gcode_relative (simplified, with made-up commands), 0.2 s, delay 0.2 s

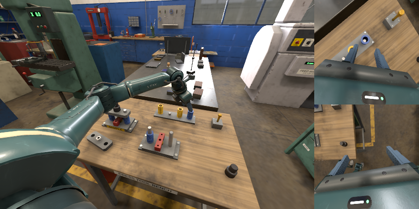R 418 -280 243, 40 16 -90, 38 -92 0, 110. L 631 164 116, 36 -28 -89, -62 -79 0, 49. Base. Camera 105 44 488, 71 41 -57, 50 -86 0

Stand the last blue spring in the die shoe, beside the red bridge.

T2 G91 G1 X2.6 Y-1.5 Z-3.4
